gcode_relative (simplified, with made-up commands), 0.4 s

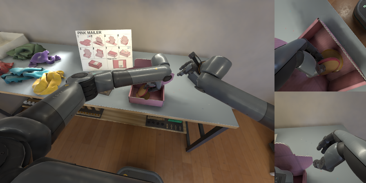R 643 -146 205, 24 52 -82, 91 -42 0, 30, tips 17 23 124, 26 70 125, 6 70 124, -13 40 67. L 599 32 75, 10 66 -74, -12 75 65, 3, tips 16 -34 123, 24 -54 125, 6 -54 124, -13 -42 57. Base. Head 10 50. Camera 126 13 608, 63 11 -77, 17 -98 0

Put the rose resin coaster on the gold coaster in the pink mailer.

T1 G91 G1 X0.0 Y0.0 Z0.0 A0.0 B0.0 C0.0 S30.4
T2 G91 G1 X0.1 Y-4.8 Z-5.2 A0.0 B0.0 C0.0 S0.0
